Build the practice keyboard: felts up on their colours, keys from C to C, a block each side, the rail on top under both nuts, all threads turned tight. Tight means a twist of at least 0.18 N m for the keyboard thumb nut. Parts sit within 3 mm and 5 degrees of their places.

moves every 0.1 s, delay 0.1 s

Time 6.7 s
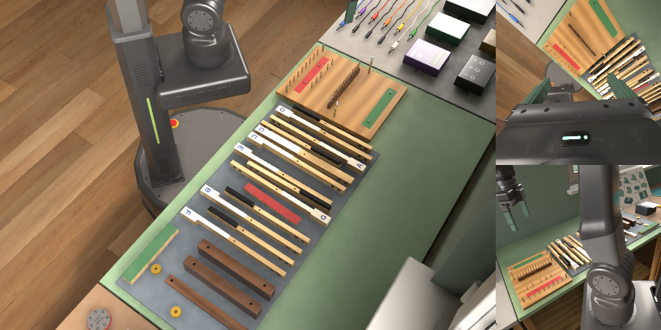C556 R558734534500600500526500404110e474646558

hold
B500500497
B498498490
B496497479
B494495469
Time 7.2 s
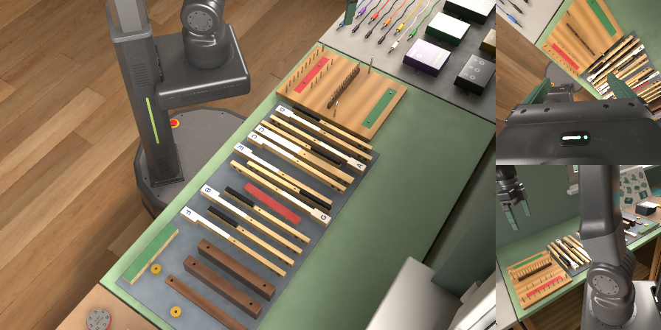C556 R557734529500600500523500403110e473646557

B493494460
B492493451
B490492443
B488491437
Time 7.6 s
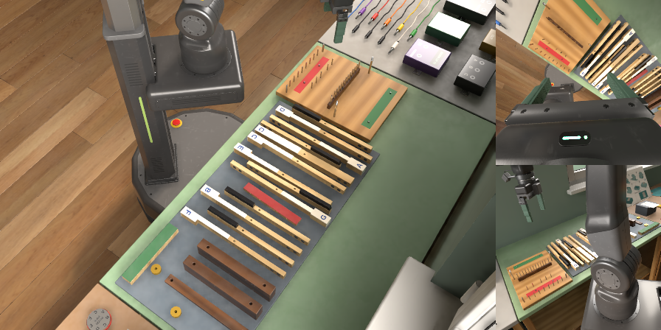C556 R549734510500600500508500400110e471646549

R499499500 B487490431
B487490427
B487490424
B486490423
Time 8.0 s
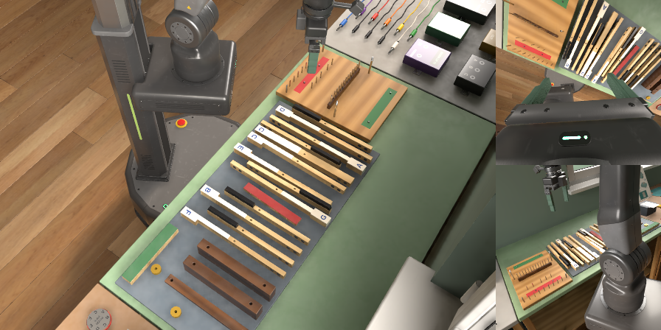C556 R534734487500600500489500401110e466646542

B486489423
R499500501 B486489424
B487490426
B487491431
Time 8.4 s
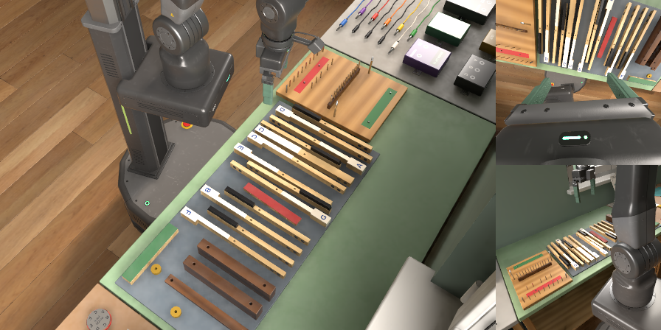C556 R507734460500600500463500407110e455646531

B488491437
B490492443
B492493450
B493494459
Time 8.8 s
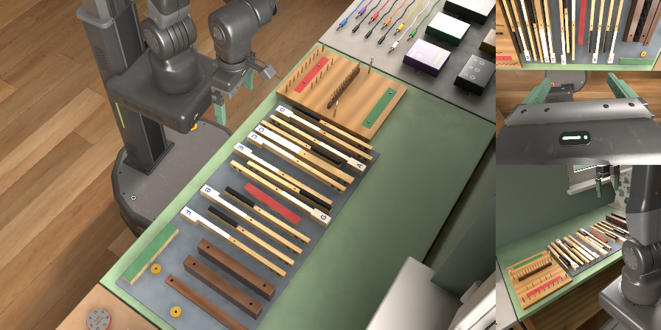C556 R486734447500600500447500415110e447646526

B494495469
B496497479
B498498489
hold
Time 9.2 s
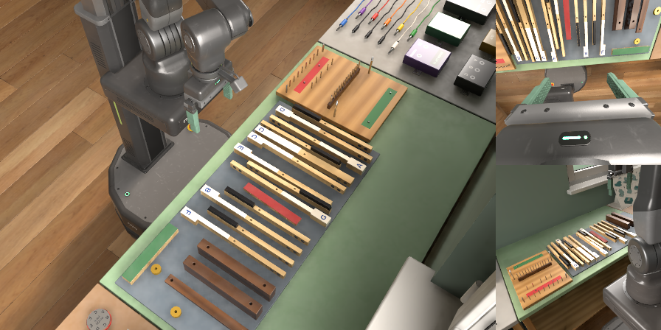C556 R477734443500600500441500419110e443646524

hold
hold
hold
hold
R507511498
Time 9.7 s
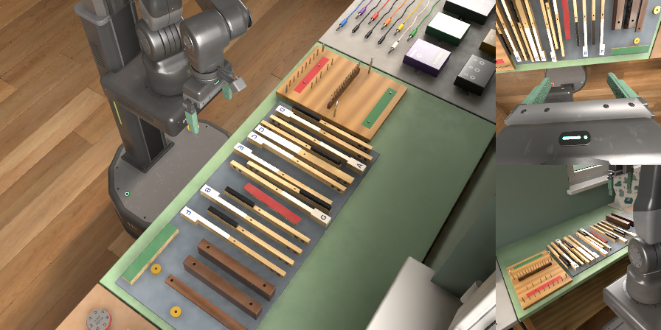C556 R477734443500600500441500419110e443646524

R514523495500501500460
R521533492500501500460
R525539491500501500460
R527543491500501500460
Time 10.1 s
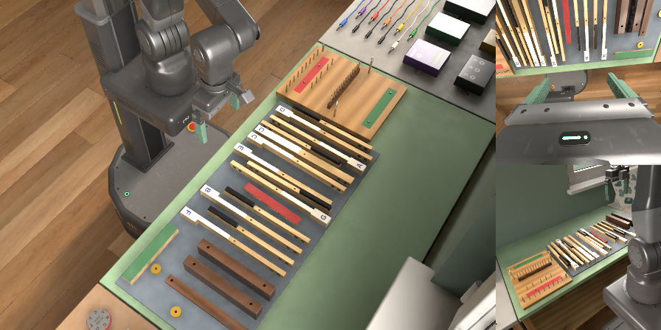C556 R484745440500600500440500420089e451648515

R527543491499501500460
R527543490499501499462
R527543490500502499500
R527543490
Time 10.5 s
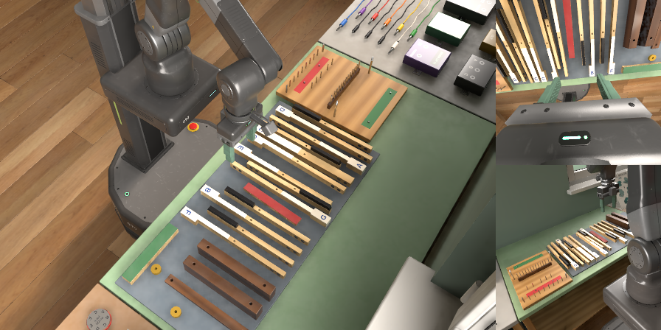C556 R496765436500600500439500421066e464653501

R527543491
R526541491499501500500
R523538492
R517532494499501499500
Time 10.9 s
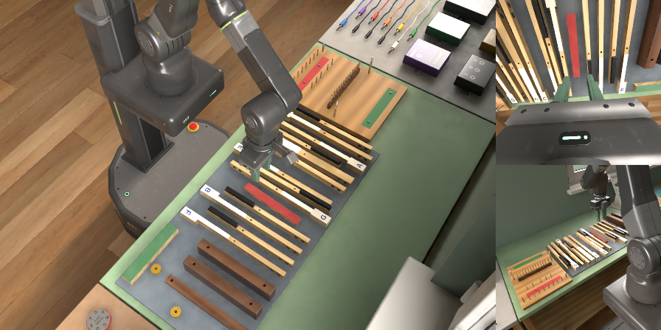C556 R508784431499600500437500422032e478662489

R511527496
R507524498
R504524499
R502522500
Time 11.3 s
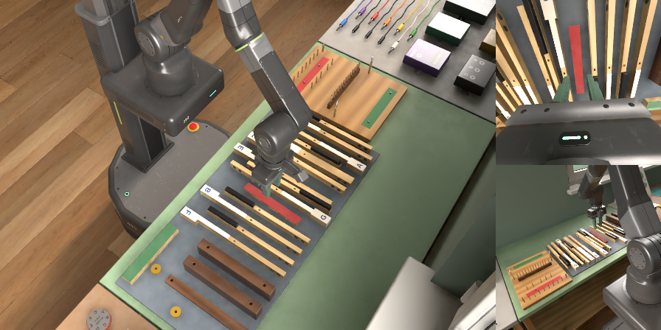C556 R513797430500600500437500422032e485669483

R500519501
R499511501
hold
hold
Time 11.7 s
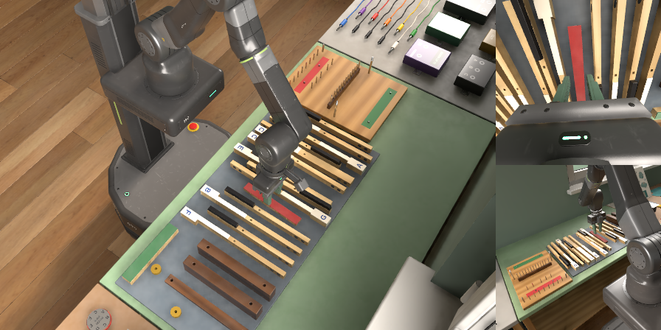C556 R513804429500600500437500422032e487672481

hold
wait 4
R499507501
R499514500
R500515500
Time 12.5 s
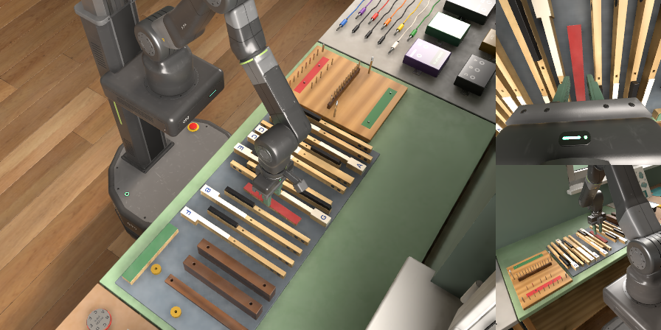C556 R513807429500600500437500422032e489674479

R500511501
R500510501
R499509500
hold
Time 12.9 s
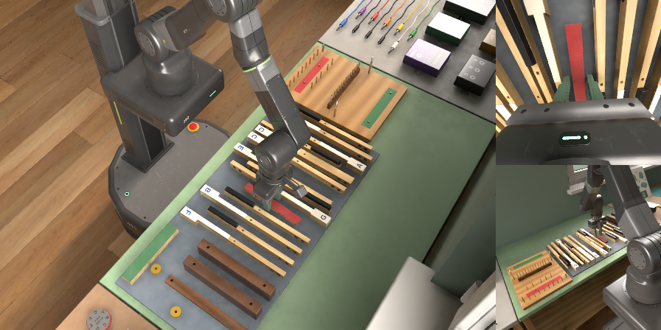C556 R513812429500600500437500422032e491677477

hold
R500499501500500500468
hold
R500500501
hold
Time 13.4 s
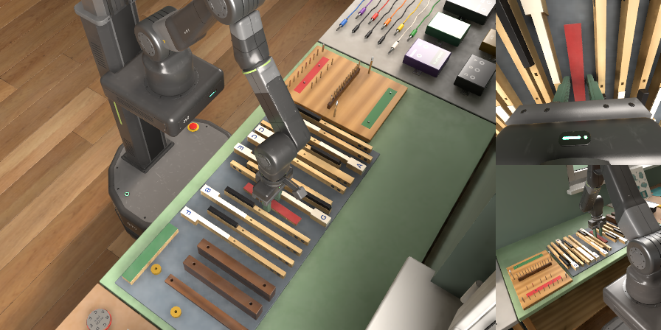C556 R513812429500600500437500422023e491677477

hold
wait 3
R500487501
R500474501
R499466501
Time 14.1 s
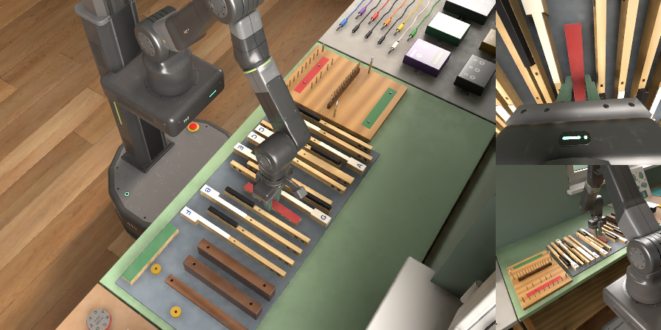C556 R513808429500600500437500422023e489673479

R499465502
R501465506
R504468513500501500500
R507477525500507500500
